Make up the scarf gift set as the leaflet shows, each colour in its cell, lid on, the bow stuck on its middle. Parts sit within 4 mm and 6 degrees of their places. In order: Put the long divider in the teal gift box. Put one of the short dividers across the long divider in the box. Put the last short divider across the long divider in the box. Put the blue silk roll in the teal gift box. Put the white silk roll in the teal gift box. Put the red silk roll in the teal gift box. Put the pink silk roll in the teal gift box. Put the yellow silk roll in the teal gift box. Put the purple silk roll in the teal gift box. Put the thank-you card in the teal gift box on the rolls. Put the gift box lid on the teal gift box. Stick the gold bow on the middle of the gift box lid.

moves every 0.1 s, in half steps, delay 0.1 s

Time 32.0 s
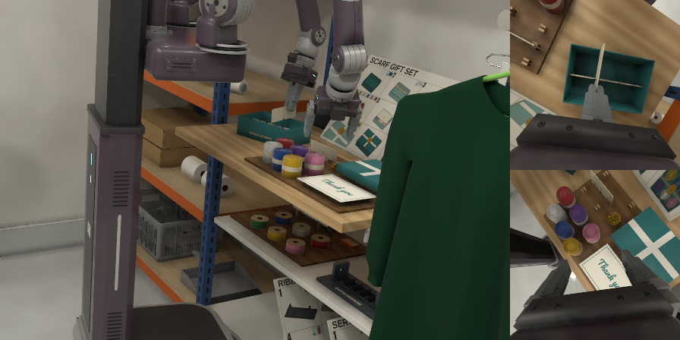C518 R550610673495587550600500509094e534494653 L534622779480595477423500564001e517504785

L497510501
L494508498
L493504496
L495506497495500504500
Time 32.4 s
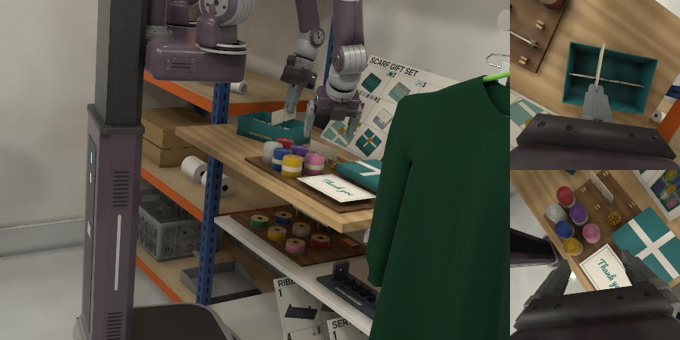C518 R550610673495587550600500509094e534494653 L533624779480595477423499564001e518505784

L497512501490500508500
L502516504491500506500
L502520504493500503500
L499524502
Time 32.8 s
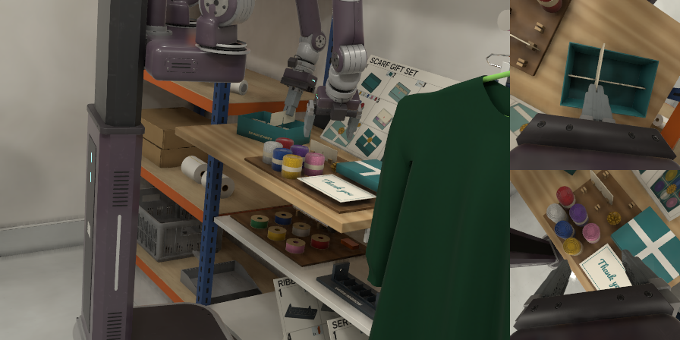C518 R550610673495587550600500509094e534494653 L533627779476593472423499564001e520510787

L497526501
L499526502500500500500
L499528502
L499528502
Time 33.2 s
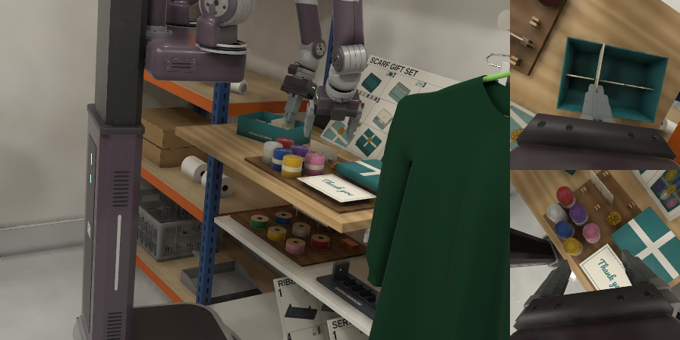C518 R550610673495587550600500509094e534494653 L533633779475593471423499564001e521516788

L497526501
L497520501
L497512501
L497506501
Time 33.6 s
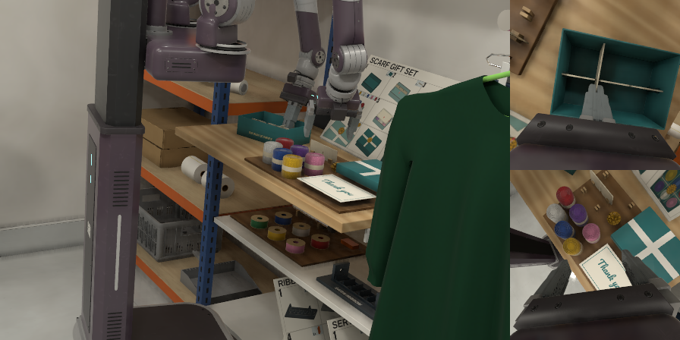C518 R550610673495587550600500509094e534494653 L533638779476593471423500564001e522520788

hold
hold
hold
hold
L497500501500500500514
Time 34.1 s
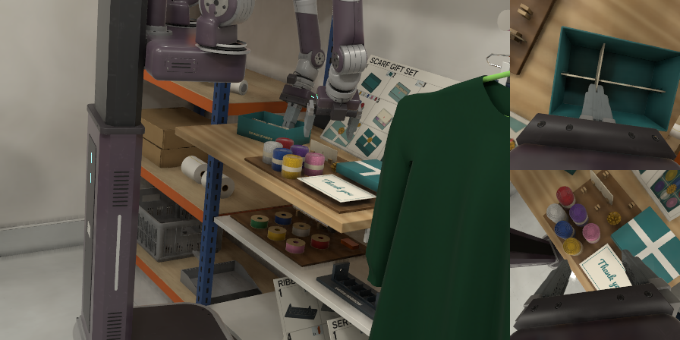C518 R550610673495587550600500509094e534494653 L533638779476593471423500564001e522520788

hold
hold
hold
L497488501
L497470501
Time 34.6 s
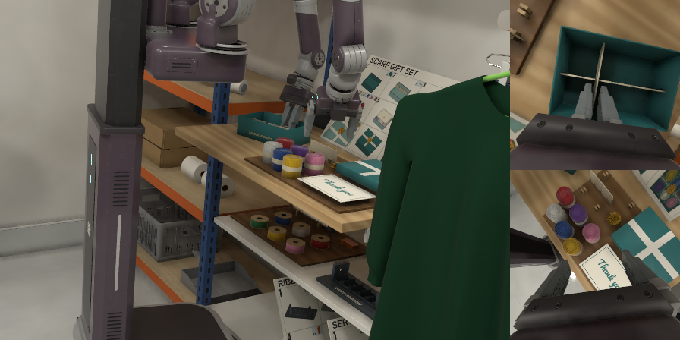C518 R550610673495587550600500509094e534494653 L533638779476593471423499564015e522520788

L499444497
L503420492
L506422484500492500500
L510446475499478502500
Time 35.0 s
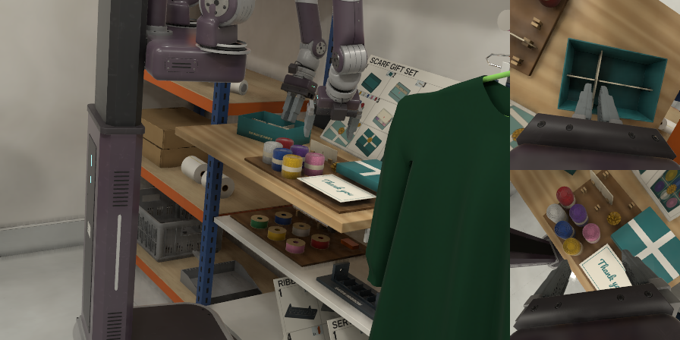C518 R550610673495587550600500509094e534494653 L534626778477593471423500563015e519508786

L513474466499468502506
L515490460499464502500
L517494456500464500500
L518496455498464499500
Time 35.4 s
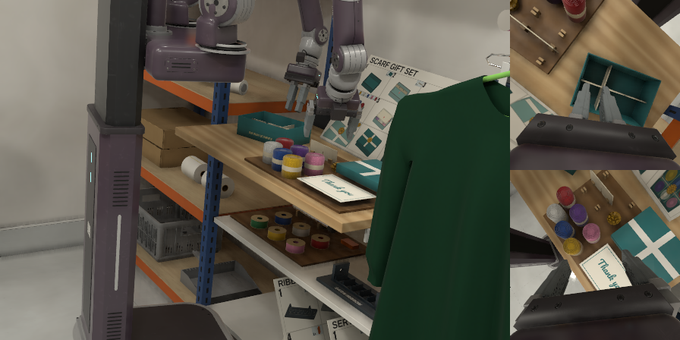C518 R550610673495587550600500509094e534494653 L538621770484593467409499541021e518504782

L518496455498462499500
L518496455498462499500
L518498455500462500500
L517498456500464500500
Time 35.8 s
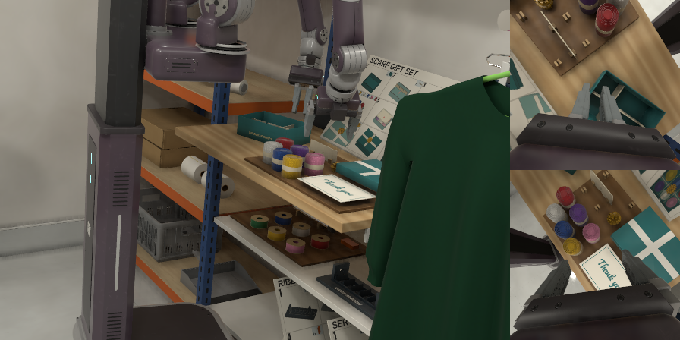C518 R550610673495587550600500509094e534494653 L541620761492593464402499519021e518503776

L519498457499464497500
L520496456499462497500
L518496455498462499500
L517496456498464499500
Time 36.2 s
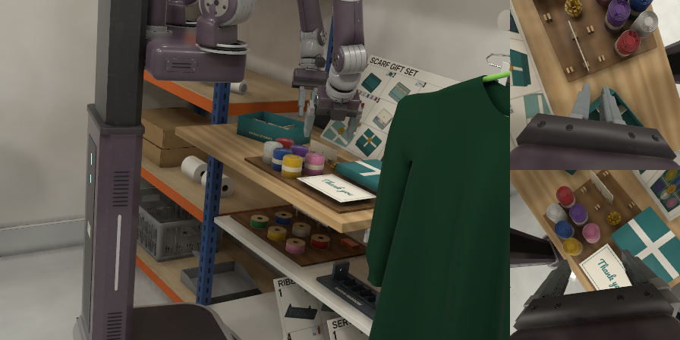C518 R550610673495587550600500509094e534494653 L546620752502593463400499492021e518502770

Re499500502 L518500459500464500500e505496467
L518502462500462500500e503500466
L517508468499464497500e501506469
L511516476499466497500
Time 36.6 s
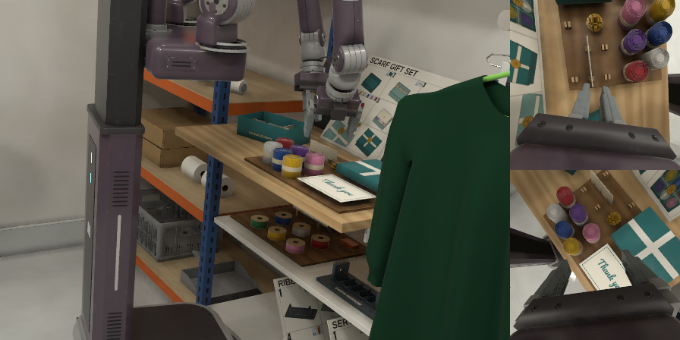C518 R550611673495587550600500510094e533495653 L550621743512593465406499466021e518502763

L507518486500472500500
L504516493500478500500
L502512497499486497500
L500508500499492497500
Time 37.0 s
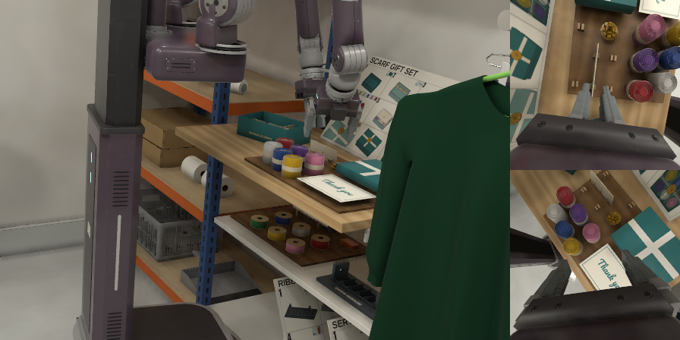C518 R550610673495587550600500509094e533495653 L552625740518593468414499449021e518505760

L499504502500496500500
hold
hold
L497498501
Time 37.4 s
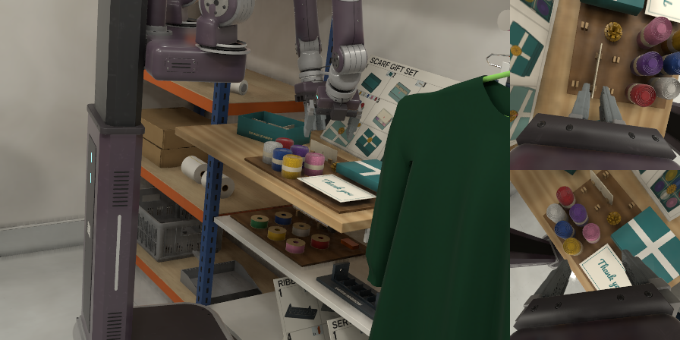C518 R550610673495587550600500509094e533495653 L552626740519593469416499446021e518506760

hold
hold
L503512492
L510526482
L510532482
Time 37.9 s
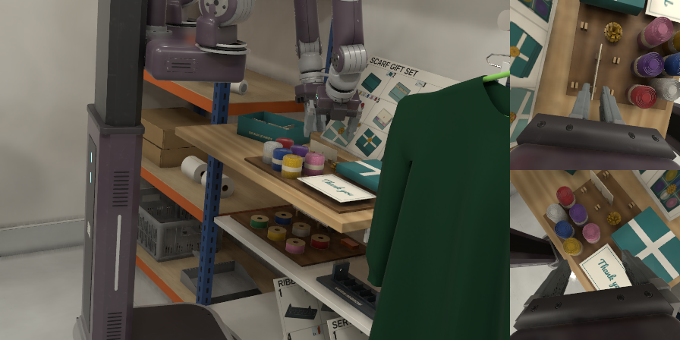C518 R550610673495587550600500509094e533495653 L553629738519593469416499446021e520509758

L506530487499500497500
L502528494
L499524497
L498520499
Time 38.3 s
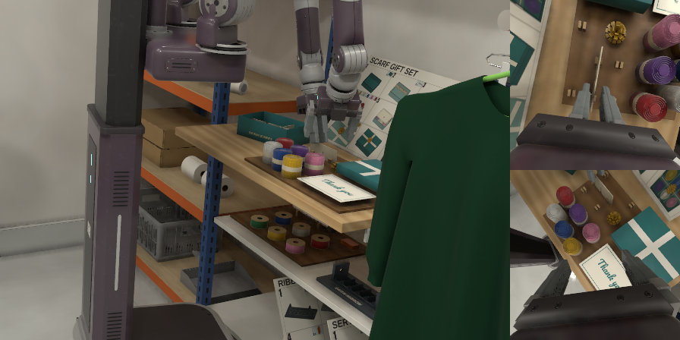C518 R550610673495587550600500509094e533494653 L554635736520593469416500446021e521515757

L500516500
hold
hold
hold
